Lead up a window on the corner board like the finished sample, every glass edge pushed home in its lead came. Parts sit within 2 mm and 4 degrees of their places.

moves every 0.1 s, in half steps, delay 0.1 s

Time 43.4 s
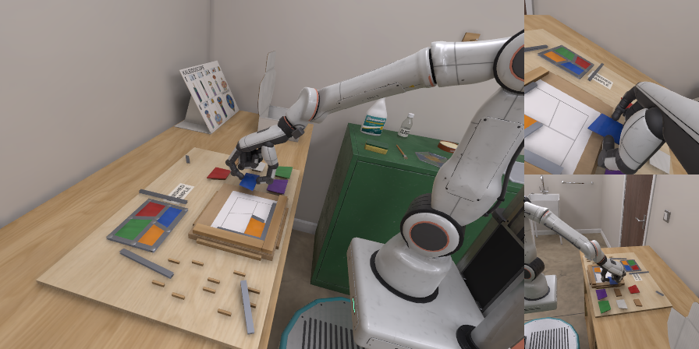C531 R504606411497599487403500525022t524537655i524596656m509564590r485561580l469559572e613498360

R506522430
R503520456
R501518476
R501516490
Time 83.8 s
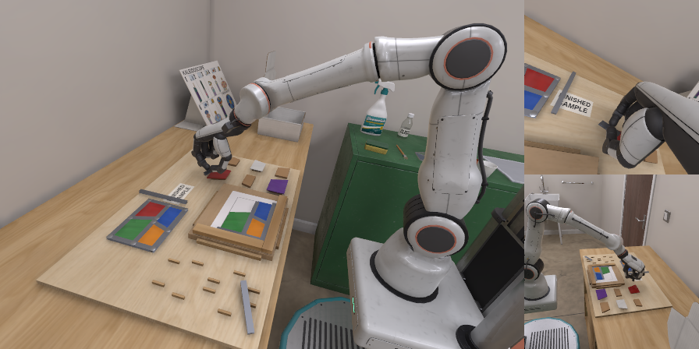C531 R474605422500600498415501552000t524556654i526579656m509563592r486560582l469559574e591501370

R559500426498536496500
R561500426498538496500
R556500430498538496500
R549498441498536496500
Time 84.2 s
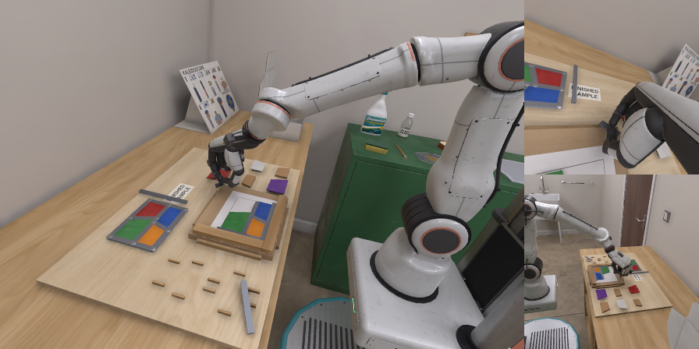C531 R485605408500600497430502571000t524556654i526579656m509563592r486560582l469559574e604498363

R544500447496538496500
R539502454496538496500
R533504461497538494500
R525510471496538496500
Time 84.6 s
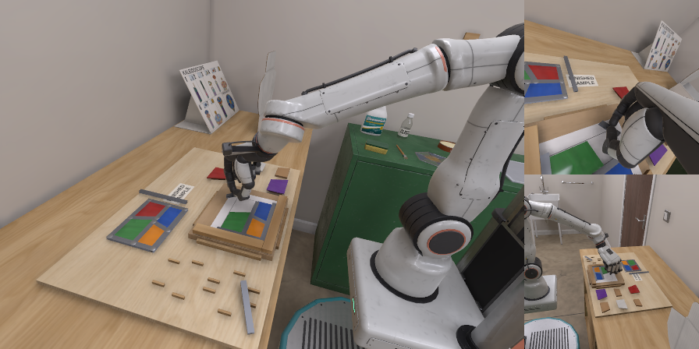C531 R496605394499600496455503590000t524556654i526579656m509563592r486560582l469559574e610498361

R519518476498536496500
R514520483498532496500
R507520491498528496500
R502518496498518498500
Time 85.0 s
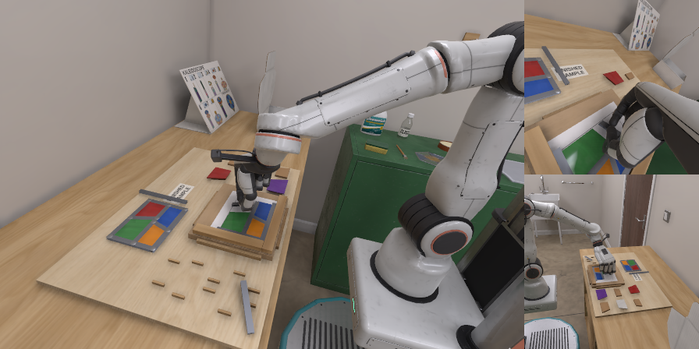C531 R500608389499600496481504598000t524556654i526579656m509563592r486560582l469559574e606498361

R500514500
R502506502498500498500
hold
R502500500
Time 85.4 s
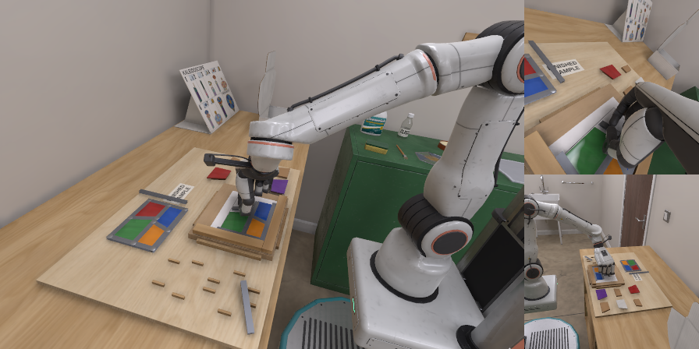C531 R501611388500600495489505599000t524556654i526579656m509563592r486560582l469559574e602498361

hold
hold
hold
hold
R502502502
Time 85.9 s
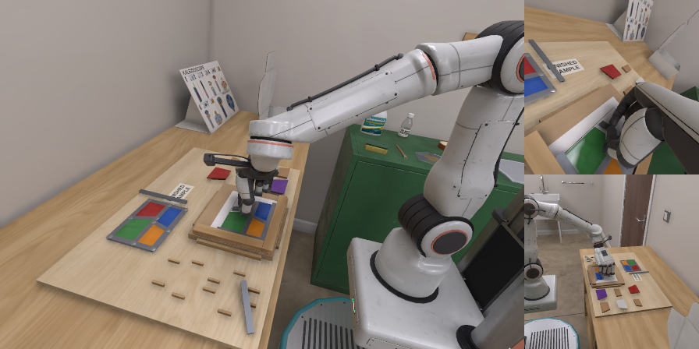C531 R501611388500600495488505599000t524556654i526579656m509563592r486560582l469559574e602498361

hold
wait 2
Rt500502499m500500501l501500501
Rt500498500i500502500m500498504r500499503l501498503
Rt500493500i499506500m500499506r500499505l501498504
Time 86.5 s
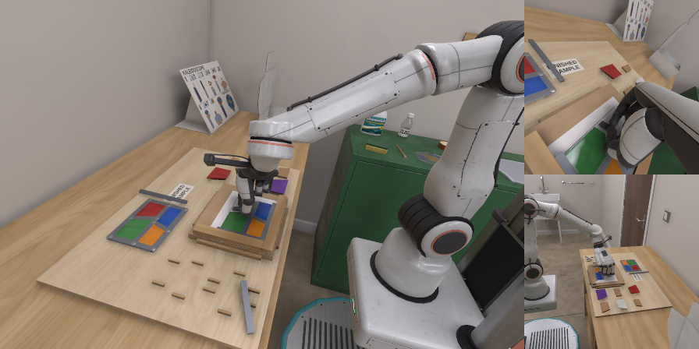C531 R501611388500600495488505599000t524556654i526578656m509563592r486560582l469559574e602498361

Rt500492501i499508501m499500511r500498510l501498508
Ri499505501m499500509
Rt500497500m500500506r500499506l500499505
hold
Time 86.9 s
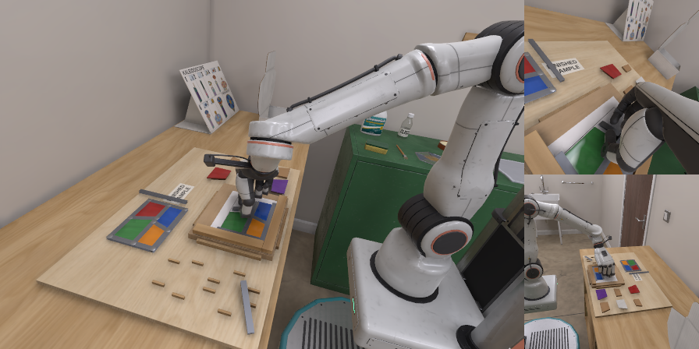C531 R501612388500600495488505599004t524548655i525586657m509561603r486557592l470556582e602498361

hold
R502498502496500500500
R502498502484502498500
R504498502476502497500
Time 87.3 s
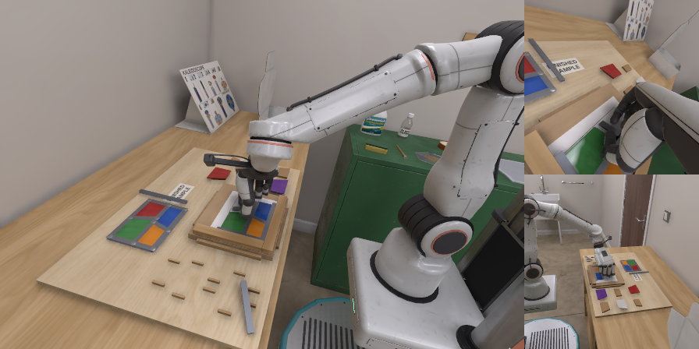C531 R501612388501600494488506599005t524547654i525586657m509561605r486557594l469555584e602498361

R504498502472500497500
R504498498476500497500
R501500492
R499502488
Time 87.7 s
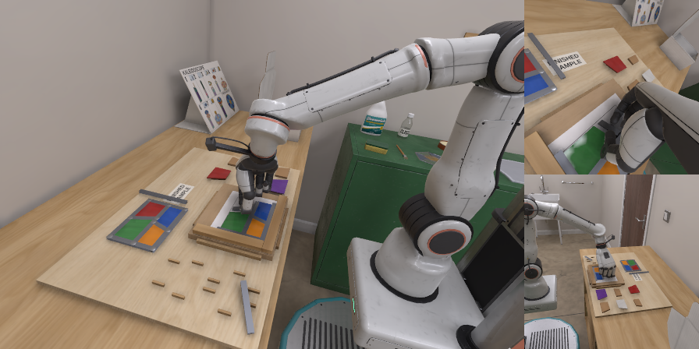C531 R501611387502597476490524596005t524547654i525586656m509561605r486557594l469555584e602498362

R498502486
R500502486
R500502486
R502502486
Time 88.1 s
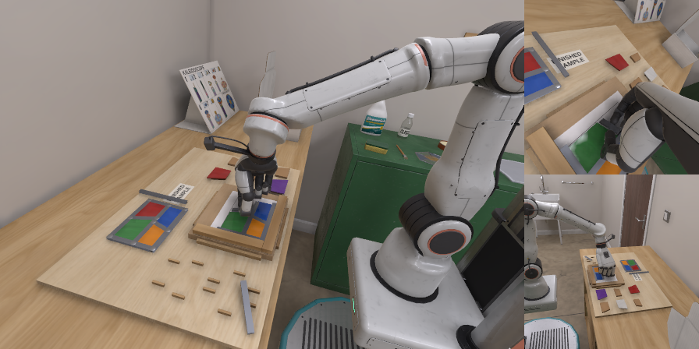C531 R501611385502597475490525596005t524547654i525586656m509561605r486557594l469555584e602498362

R501502488
R501502490
R501502494
R502500498
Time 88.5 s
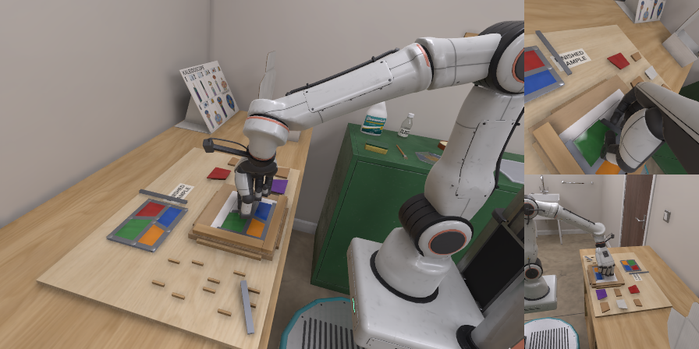C531 R501611382502597475490525596005t524547654i525586656m509561605r486557594l469555584e602498362

R504494504
R503486508
R503474508
R502476504
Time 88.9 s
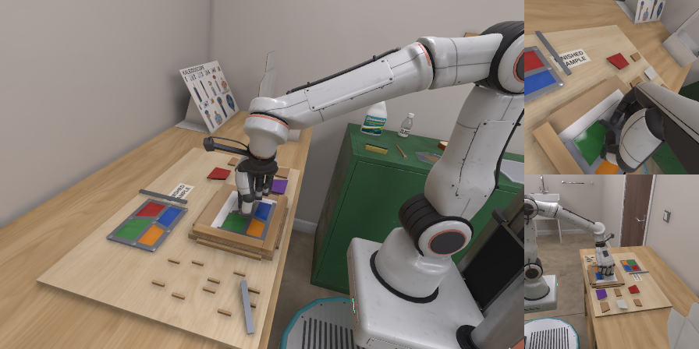C531 R501610383503597475490526596005t524547654i525586657m509561605r486557594l469555584e603498362

R502486502
hold
hold
hold
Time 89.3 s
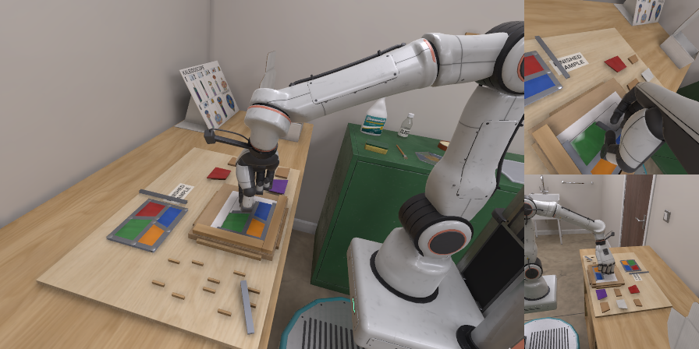C531 R501606383503597475490526596005t524547654i525586657m509561605r486557594l469555584e604498362

R497496506502488502500t500496500i499504499
R494492515504476504500t500490500i499510499
R489492529506468505500t499486502i498514500
R485496543508464505500t495484510i498512508
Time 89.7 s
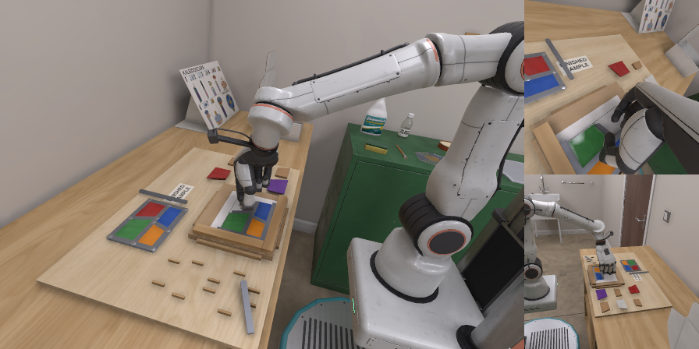C531 R501606385504597476481524595012t524543654i525591656m509561605r486557594l469555584e606498362

R477496560507464507500t496491508
R471496575507464509500t498495506i498506507
R468498583507464509500t500499501
R468498587505462509500t500499501
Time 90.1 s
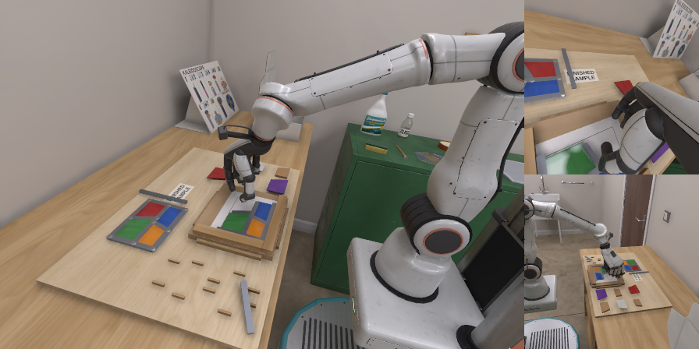C531 R495605399506598482452519585035t520527664i522605665m509561605r486557594l469555584e606498362

R470498589505462511500
R470496589507464513500t501499501
R470496585505466511500
R471498579505468511500
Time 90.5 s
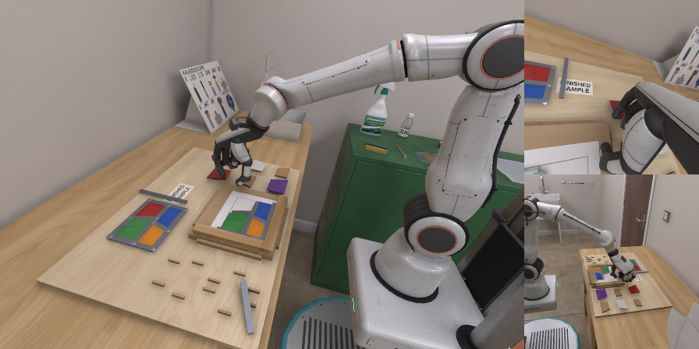C531 R489606416505599485431514571036t521527665i521607666m509562605r486557594l469555584e600499366

R476500572503468510500
R481500562503466510500
R484502553503466510500
R487506543501466510500
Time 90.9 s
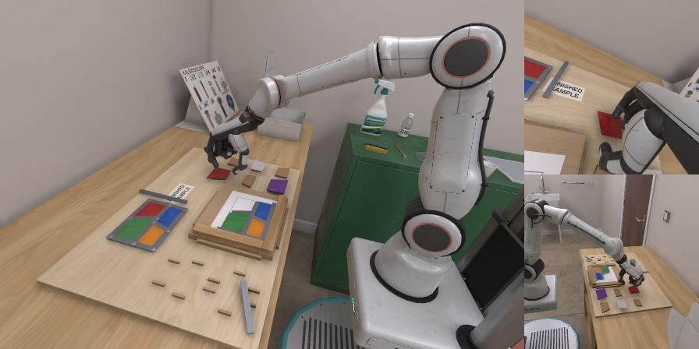C531 R483606431503599487414509550036t522526665i521607666m509562605r486557594l469555584e592501374

R490508533499466510500
R494508521499470510500
R497506510499480508500
hold
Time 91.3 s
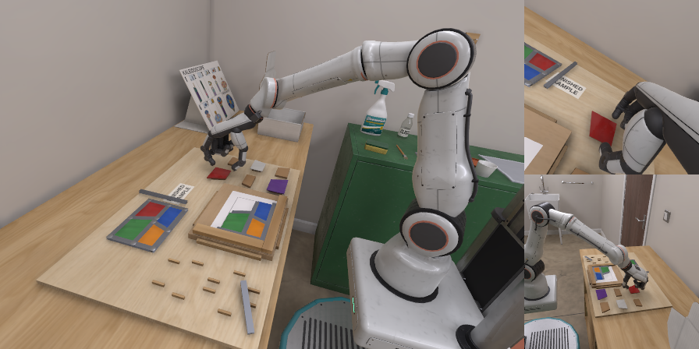C531 R480608438499599488403502525036t522526665i521607666m509562605r486557594l469555584e587504381

hold
hold
R502498500500500500500
hold
R500500498
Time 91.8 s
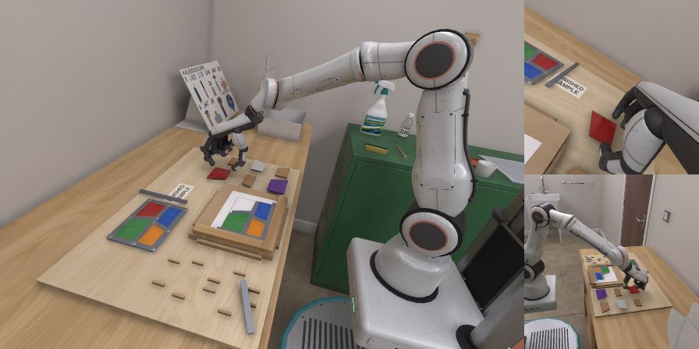C531 R480608438499599487403502523036t522526665i521607666m509562605r486557594l469555584e587504382

R495508491
R491516487
R491518489
R495516491
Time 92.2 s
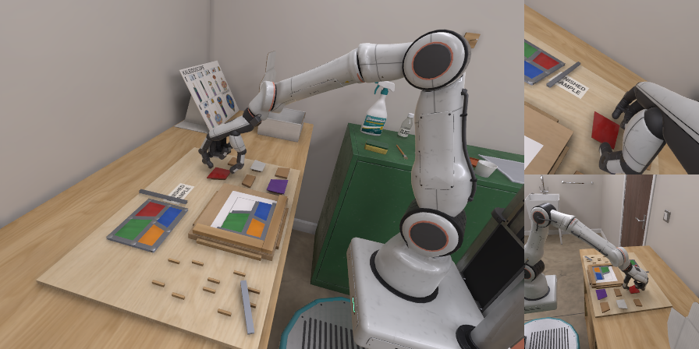C531 R478610437499599487403502523036t522526665i521607666m509562605r486557594l469555584e586504382

R498512496
R500508498
hold
hold
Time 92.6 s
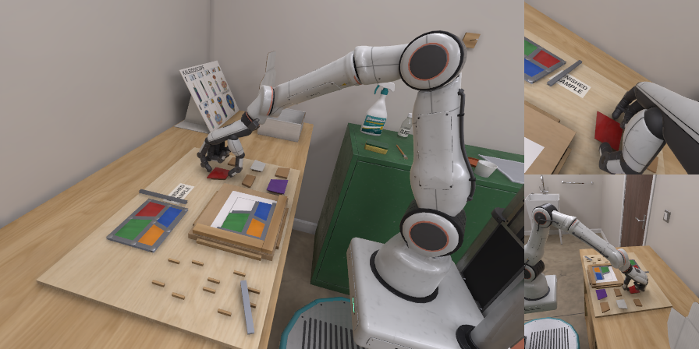C531 R478613436499599487403502523036t522526665i521607666m509562605r486557594l469555584e585505383

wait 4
R502496498
hold
hold
hold
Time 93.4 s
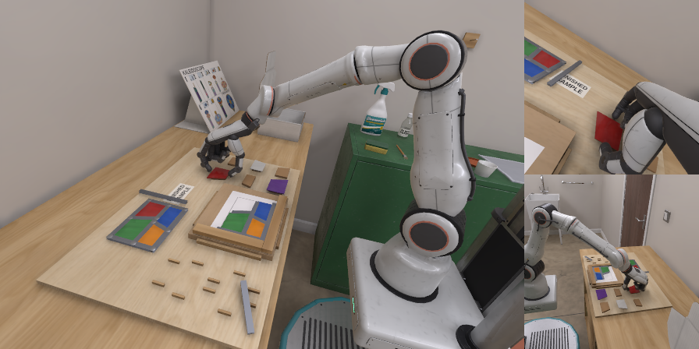C531 R478613436499599487403502523036t522526665i521607666m509562605r486557594l469555584e585505383

R502506498t501503494i501497494
R502512498t502505490i502495491
R502512498t502504491i502495492
R500508498t501504496i501496497
Rt499501504i500498501
